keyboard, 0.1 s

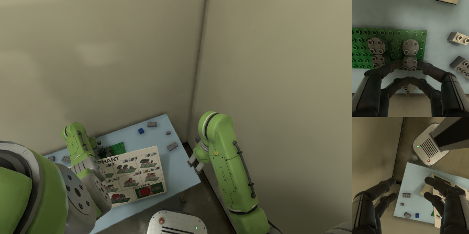R 108 616 225, 0 100 0, -76 0 -65, 60, tips 18 -38 146, 18 37 147, -18 37 147, -18 -38 147. L -478 893 390, -4 100 8, -92 0 -39, 25, tips 19 19 146, 18 -22 146, -18 -5 141, -18 5 141. Base. Camera 929, 0 81 58, 100 0 0

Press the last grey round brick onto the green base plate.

L> d1 f1 x15
